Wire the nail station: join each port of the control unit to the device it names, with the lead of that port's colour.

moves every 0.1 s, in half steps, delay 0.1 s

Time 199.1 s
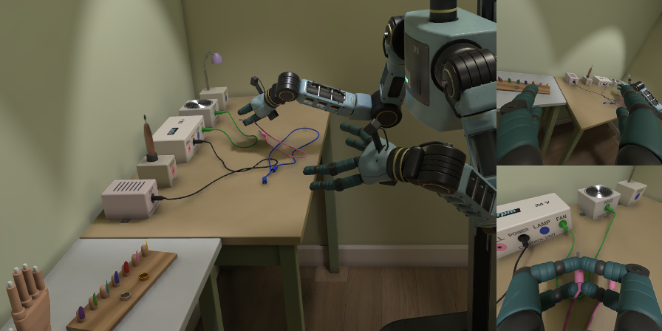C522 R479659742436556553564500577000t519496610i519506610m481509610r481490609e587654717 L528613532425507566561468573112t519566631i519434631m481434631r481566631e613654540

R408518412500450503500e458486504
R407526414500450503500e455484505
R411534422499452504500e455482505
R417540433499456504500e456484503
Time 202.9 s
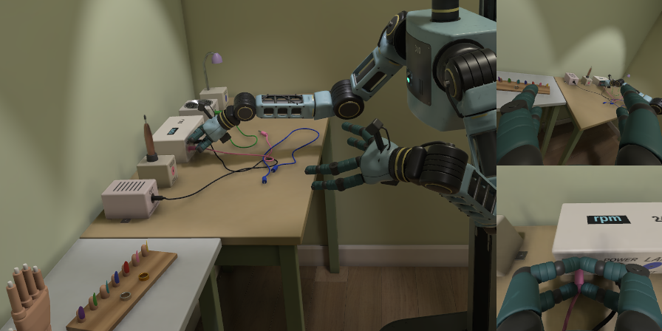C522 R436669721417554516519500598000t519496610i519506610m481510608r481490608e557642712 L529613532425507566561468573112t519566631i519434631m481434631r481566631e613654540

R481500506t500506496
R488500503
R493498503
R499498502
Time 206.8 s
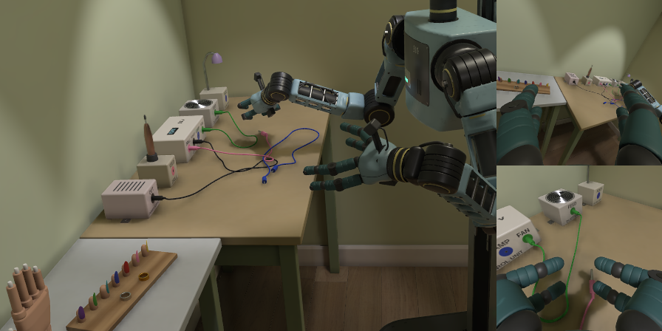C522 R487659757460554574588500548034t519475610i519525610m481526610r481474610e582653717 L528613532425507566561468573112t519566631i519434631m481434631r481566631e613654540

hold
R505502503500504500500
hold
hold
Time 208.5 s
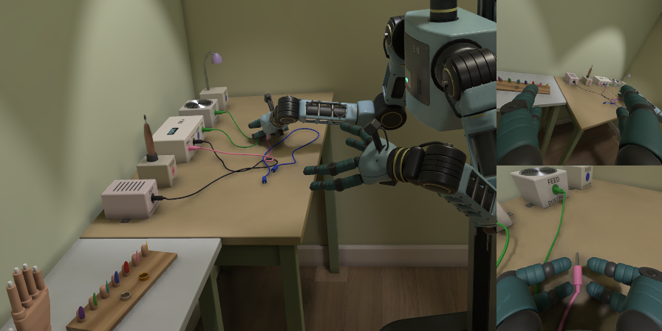C522 R493677760462553576589500545017t519483609i519517609m481517609r481484609e589655715 L528613532425507566561468573112t519566631i519434631m481434631r481566631e613654540

hold
R500500500t500505500i500495501m500495501r500504501
Ri500495500m500495500
R498500499t500505500i500495500m500495500r500505500
Rt500505500i500495500m500495500r500505500
Rt500505500i500495500m500495500r500505500
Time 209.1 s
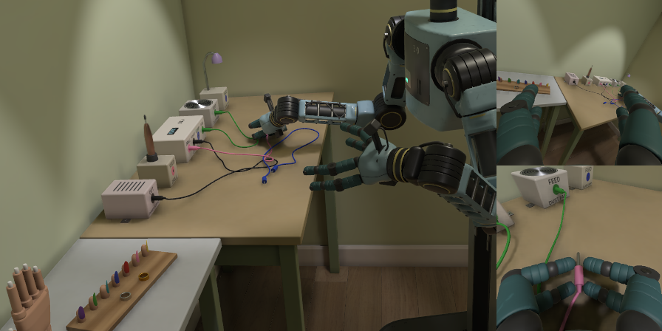C522 R492677760462553576589500545007t519488609i519512609m481512609r481488609e589655715 L528613532425507566561468573112t519566631i519434631m481434631r481566631e613654540

Rt500505500i500495500m500495500r500505500
Rt500505500i500495500m500499500r500501500
Rt500505500i500495500m500500499
Rt500505500i500495500r500500499
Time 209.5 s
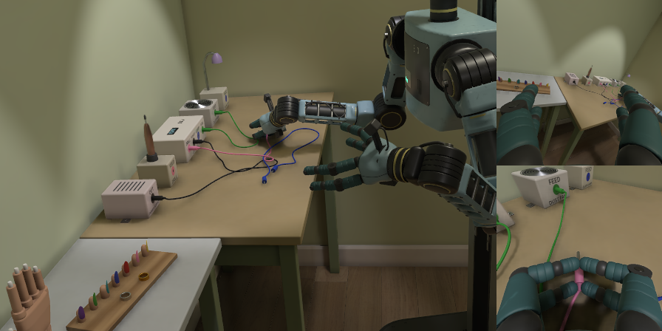C522 R492677759462553576589500545000t519494610i519507610m481510610r481490610e589655714 L528613532425507566561468573112t519566631i519434631m481434631r481566631e613654540

Rt500505499i500494499
Rt500505498i500493498
Rt500503497i500495496m500497499r500503499
R502500501t500505495i500492493m500494497r500506497
Rt500506494i500491491m500492495r500508495
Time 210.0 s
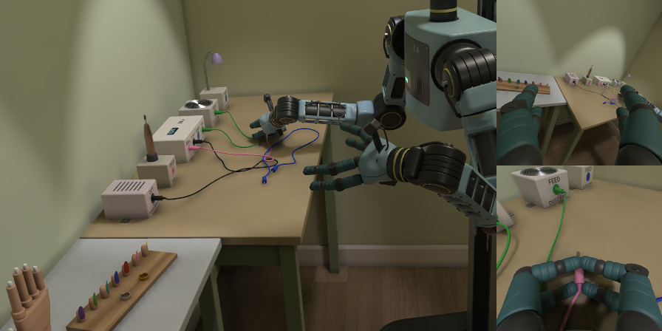C522 R492677760462553576589500545000t519495612i519507612m481510609r481490609e589655714 L528613532425507566561468573112t519566631i519434631m481434631r481566631e613654540

R502498501i500491492
R502492501i500491493
R502480501
R502466501
R502456501
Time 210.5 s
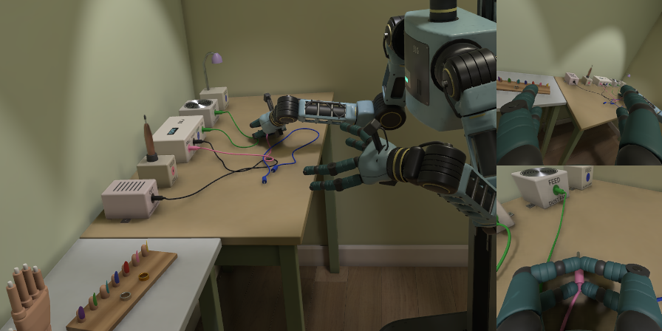C522 R492676760462553576589500545000t519496610i519506610m481510609r481491609e589655715 L528613532425507566561468573112t519566631i519434631m481434631r481566631e613654540

R502450501
R502456501
R502472501
hold
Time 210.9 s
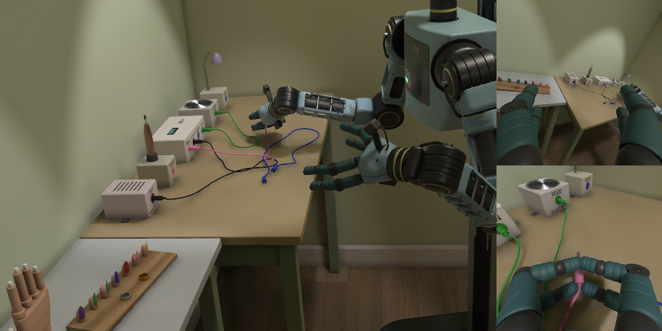C522 R492668760462553576589500545000t519496610i519506610m481510609r481491609e588655715 L528613532425507566561468573112t519566631i519434631m481434631r481566631e613654540

hold
hold
hold
R489486477498490499500e497496508
R474472454498480499500
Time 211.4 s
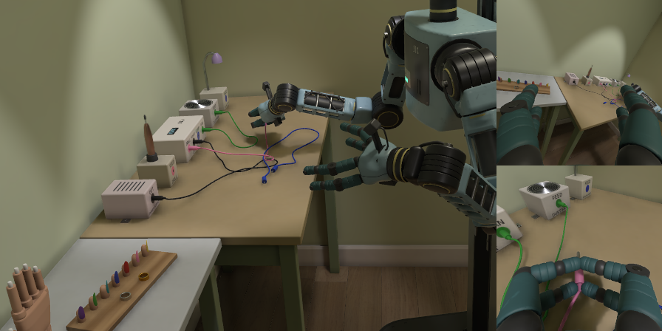C522 R492667760462553576589500545000t519496610i519506610m481510609r481491609e588654715 L528613532425507566561468573112t519566631i519434631m481434631r481566631e613654540

R459462424497468498500
R449464407497462498500
R444468393496460499500e474498491
R443476388497462500500e469498488
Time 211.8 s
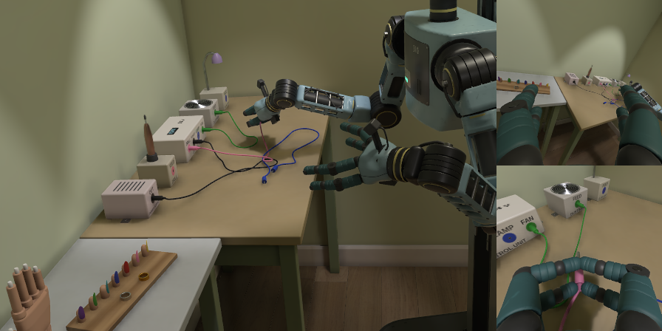C522 R486662749452555569582499557000t519496610i519506610m481510609r481491609e585654715 L528613532425507566561468573112t519566631i519434631m481434631r481566631e613654540

R441484384497464500500e466498483
R441490384500464500500e463500476
R441496384500466500500e463500473
R441498384502466501500e461500472
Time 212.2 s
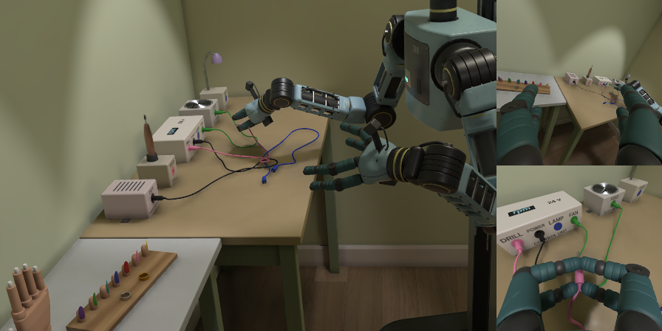C522 R476659730439555557568500573000t519496610i519506610m481510609r481491609e580654713 L528613532425507566560468573112t519566631i519434631m481434631r481566631e613654540

R441502384499466502500e461498469
R441506384499466502500e460496466
R439510385499468502500e461494465
R439516385500468503500e460494464
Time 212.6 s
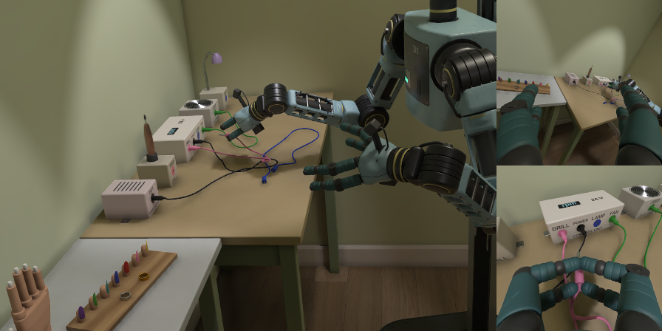C522 R465659711430555545554499584000t519496610i519506610m481510609r481491609e573654708 L528613532425507566560468573112t519566631i519434631m481434631r481566631e613654540

R437520389500466503500e460492464
R436524390499466504500e458488465
R435530399499466504500
R438534411498468503500
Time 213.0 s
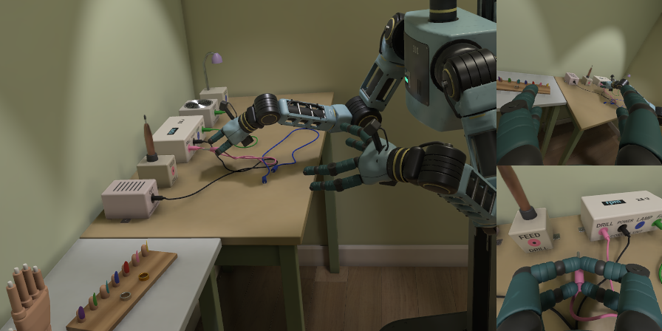C522 R454662691422554532537499593000t519496610i519506610m481510609r481491609e566652701 L528613532425507566560468573112t519566631i519434631m481434631r481566631e613654540

R447534433499472502500
R459530454499476502500
R473522476
R484512491
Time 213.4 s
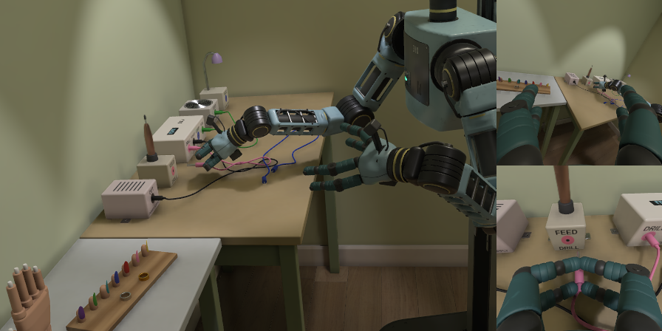C522 R445668678417553519522499598000t519496610i519506610m481510609r481491609e560650697 L528613532425507566560468573112t519566631i519434631m481434631r481566631e613654540

hold
hold
hold
hold
hold
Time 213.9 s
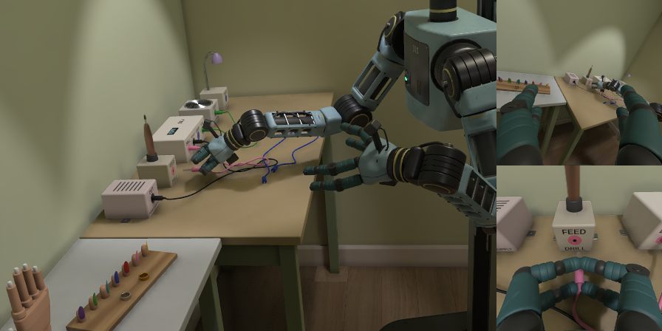C522 R442669677417553516519500598000t519496610i519506610m481510609r481491609e559649696 L528613532425507566561468573112t519566631i519434631m481434631r481566631e613654540

hold
hold
R502496504
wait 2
R502500501
hold
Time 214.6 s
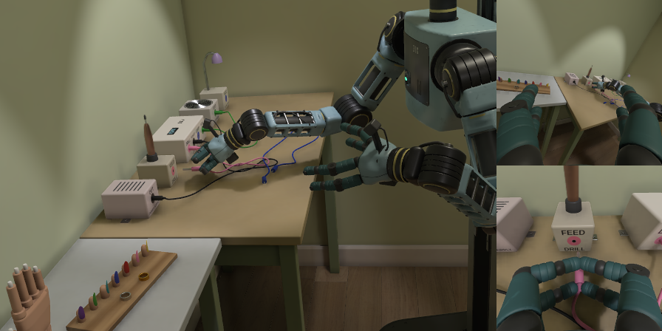C522 R442669677417553516519500598000t519496610i519506610m481510609r481491609e559649696 L528613532425507566561468573112t519566631i519434631m481434631r481566631e613654540

R500500500
R490498497
R479496495
R471496496
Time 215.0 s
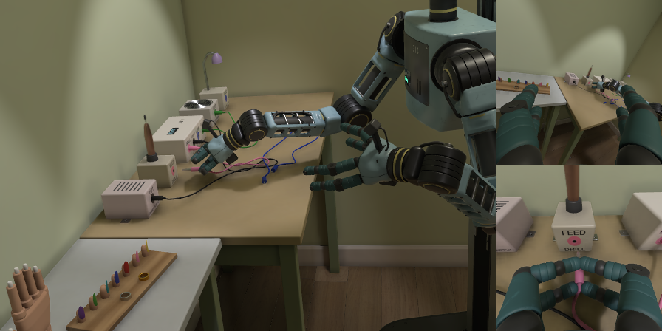C522 R441669677417553516519500598000t519496610i519506610m481510609r481491609e559649696 L528613532425507566561468573112t519566631i519434631m481434631r481566631e613654540

R470498498
R473498500
R478498504
R480498503
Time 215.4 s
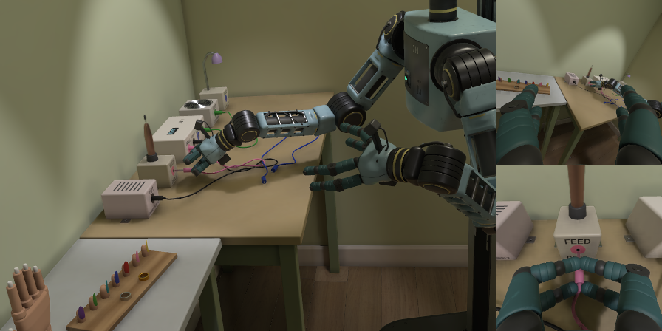C522 R436669676417553516519500598000t519496610i519506610m481510609r481491609e555646694 L528613532425507566560468573112t519566631i519434631m481434631r481566631e613654540

R482500504
R482498502
R480500503
R479498505
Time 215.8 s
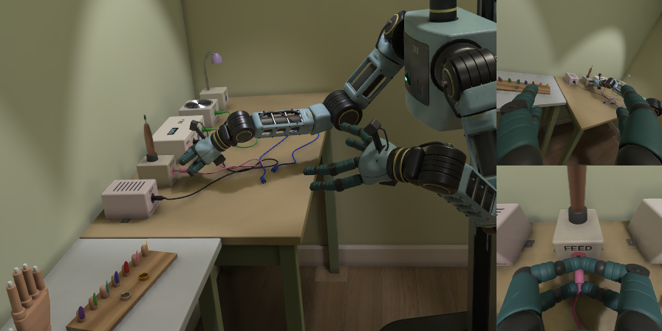C522 R433669677417553516519500598000t519496610i519506610m481510609r481491609e552644692 L528613532425507566561468573112t519566631i519434631m481434631r481566631e613654540

R478500506
R484498506500498500500
R489498505
hold
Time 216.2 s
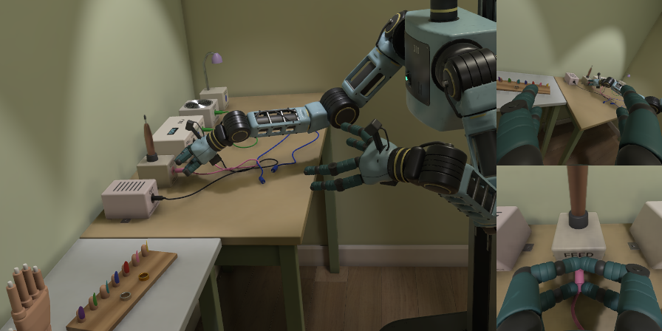C522 R430669677417553516518500598000t519496610i519506610m481510609r481491609e549641691 L528613532425507566561468573112t519566631i519434631m481434631r481566631e613654540

hold
hold
hold
R492500504
R487500505
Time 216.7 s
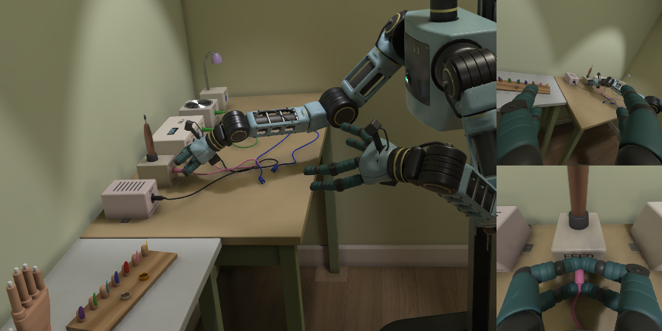C522 R430669677417553515518500598000t519496610i519506610m481510609r481491609e549641691 L528613532425507566561468573112t519566631i519434631m481434631r481566631e613654540

R481500506
R479500505
R478500506
R473500507
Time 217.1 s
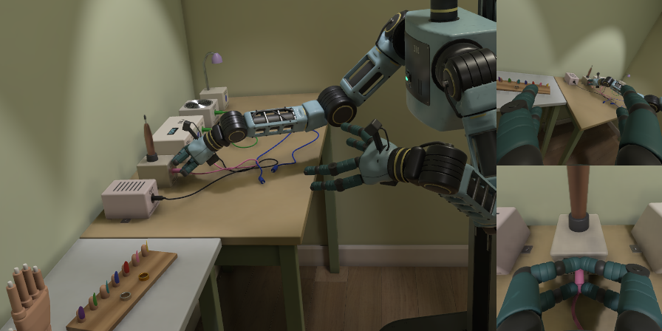C522 R428669677417553515518500598000t519496610i519506610m481510608r481490608e547639690 L528613532425507566561468573112t519566631i519434631m481434631r481566631e613654540

R471500509m500493497
hold
R480500508
R493506503500500500500
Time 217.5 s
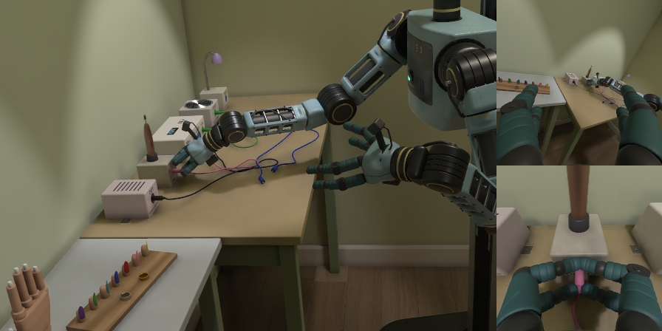C522 R428669677417553515518500598000t519496609i519506609m481510607r481490607e546638689 L529613532425507566561468573112t519566631i519434631m481434631r481566631e613654540

hold
hold
hold
hold
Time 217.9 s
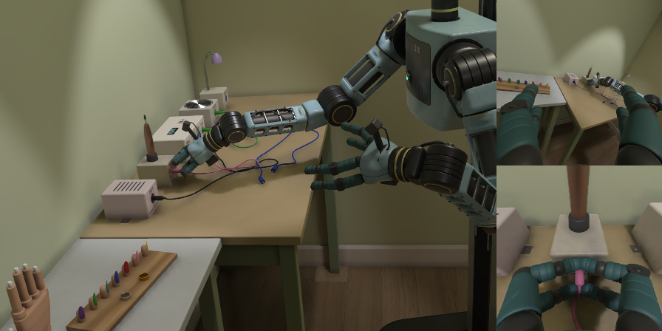C522 R428669677417553515518500598000t519496609i519506610m481510607r481490607e547639690 L528613532425507566561468573112t519566631i519434631m481434631r481566631e612654540

R493506503
Rr500507497
R495506504
R498504503
R499502504
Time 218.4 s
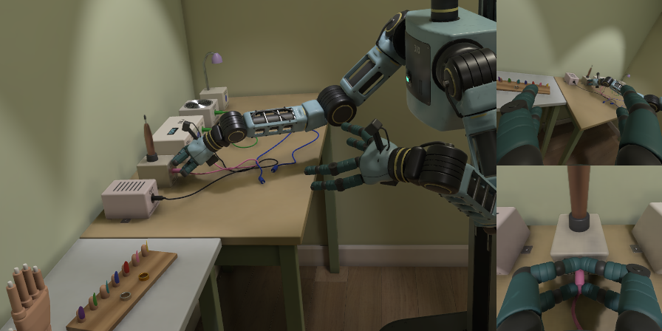C522 R428669677417553515518500598000t519496609i519506610m481510608r481491608e547639690 L528613532425507566561468573112t519566631i519434631m481434631r481566631e612654540

R500502503
R502502504i500491494
Rt500502498i500495496m500496498r500504498
Rt500491500i500506499m500505500r500495500
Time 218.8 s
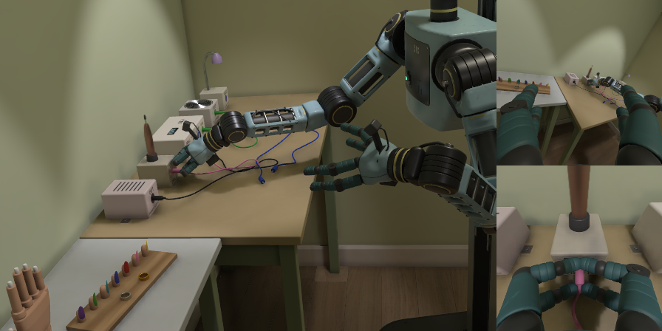C522 R428669677417553515518500598000t519496609i519507610m481510608r481491608e547640690 L528613532425507566561468573112t519566631i519434631m481434631r481566631e613654540

Rt500485500i500517500m500514501r500486501
Rt500483500i500519500m500516502r500484502
Rt500486501
Rt500489501i500510501
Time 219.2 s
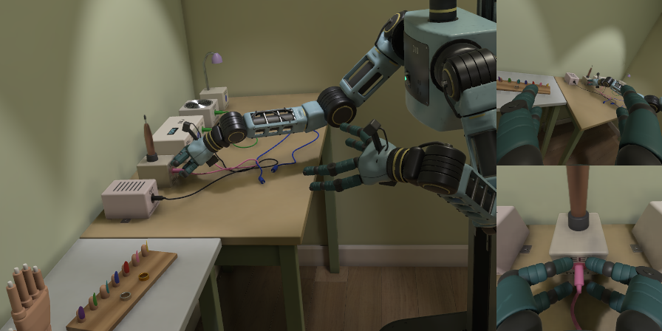C522 R428670677417553515518500598019t519483609i519518609m481520609r481481609e548640690 L528613532425507566560468573112t519566631i519434631m481434631r481566631e613654540

Rt500493500
Rt500495500i500501500
hold
Rt500499500
R507496500
R513490499
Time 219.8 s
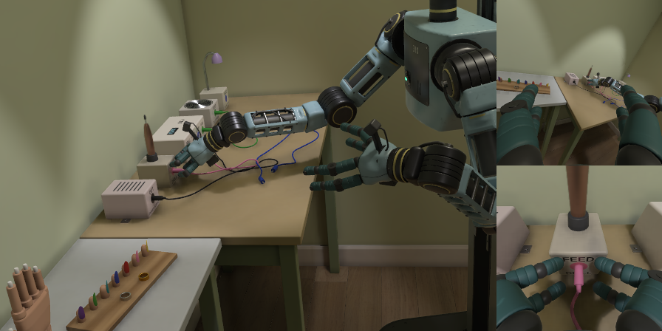C522 R428670677417553515518500598035t519474610i519526610m481526610r481474610e548640690 L528613532425507566561468573112t519566631i519434631m481434631r481566631e613654540

R524480497
R535466496t500499500
R543458494t500500501
R543456494t500500501
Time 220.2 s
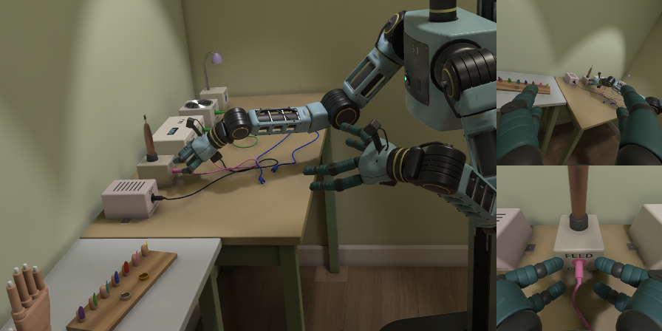C522 R432666677417553515518500598035t519474610i519526610m481526610r481474610e550642691 L528613532425507566561468573112t519566631i519434631m481434631r481566631e613654540

R537466497t500501500
R524476497t500500499
R513486499
hold
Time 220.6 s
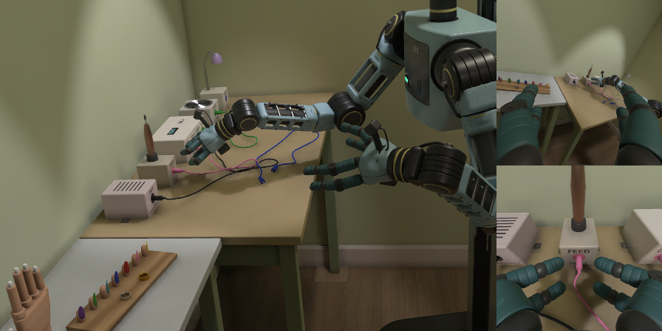C522 R438661676417553515518500598035t519475610i519526610m481526610r481474610e554646693 L528613532425507566561468573112t519566631i519434631m481434631r481566631e613654540

hold
hold
R510494500498488499500
R520488497500476497500e512504538
R529482494500462497500e519504556
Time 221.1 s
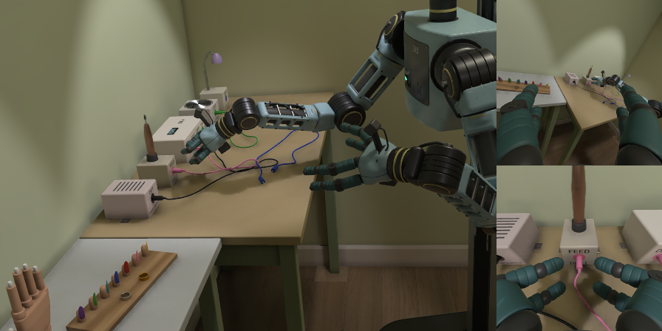C522 R438660675417553514517500599034t519475610i519526610m481526610r481474610e554646694 L528613532425507566561468573112t519566631i519434631m481434631r481566631e613654540

R534480490500456497500e521500564
R538480488500452497500
R538482488500450497500
R538482488500448497500
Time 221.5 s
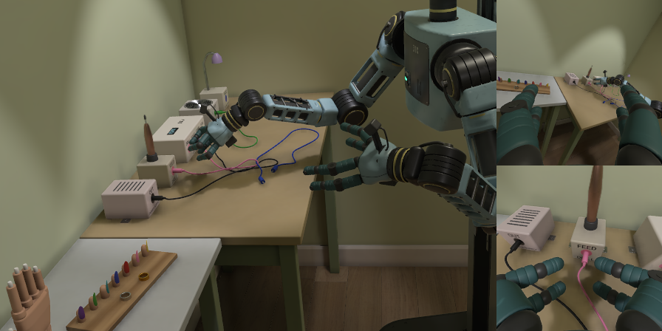C522 R443658673416555495494500600034t519475610i519526610m481526610r481474610e558646703 L528613532425507566561468573112t519566631i519434631m481434631r481566631e613654540

R538484488498448499500
R541484487498448499500
R543486489498448499500
R543488489500448497500
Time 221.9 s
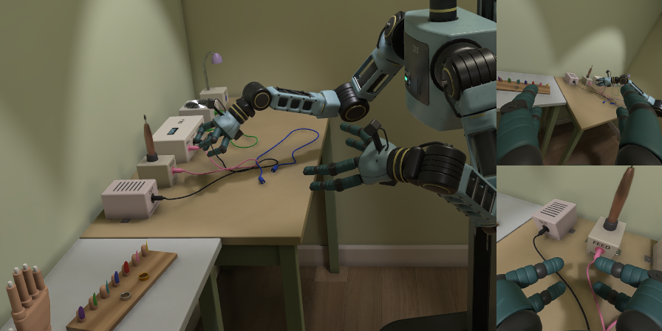C522 R449655670422556472466500594034t519475610i519526610m481526610r481474610e561644714 L528613532425507566561468573112t519566631i519434631m481434631r481566631e613654540

R541492490500448497500
R541492490501448498500
R543494489500448500500
R544496490498450499500
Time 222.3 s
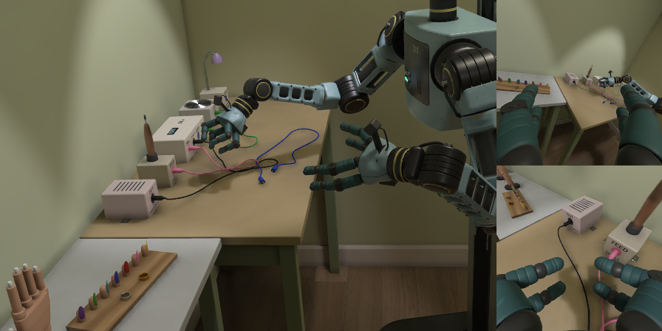C522 R456654668434557451441500580034t519475610i519526610m481526610r481474610e562641721 L528613532425507566561468573112t519566631i519434631m481434631r481566631e613654540

R544496490498450499500
R544498490498448499500
R544500490500448500500
R543502491499448502500
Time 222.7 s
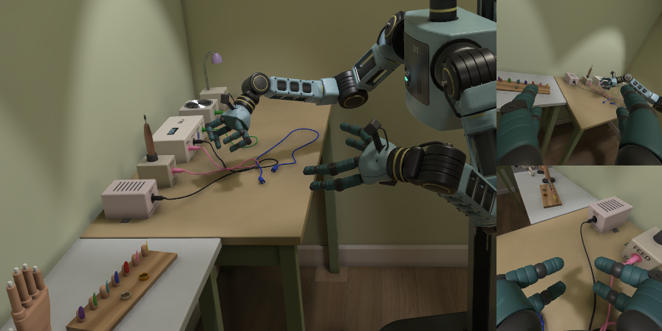C522 R464653666450557434420500560034t519475610i519526610m481526610r481474610e562638725 L528613532425507566561468573112t519566631i519434631m481434631r481566631e613654540

R545504493497450500500
R545506493497450500500
R546508491498448499500
R546512491498448499500
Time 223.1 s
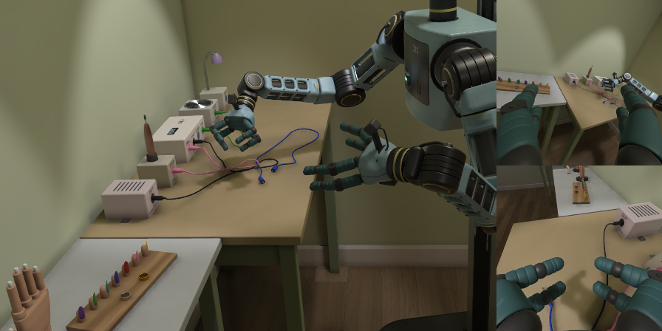C522 R471654664471556422406500535034t519475610i519526610m481526610r481474610e561637724 L528613532425507566561468573112t519566631i519434631m481434631r481566631e613654540

R546514494498448499500
R546516494497450500500
R545518495497450500500
R545522495496452499500
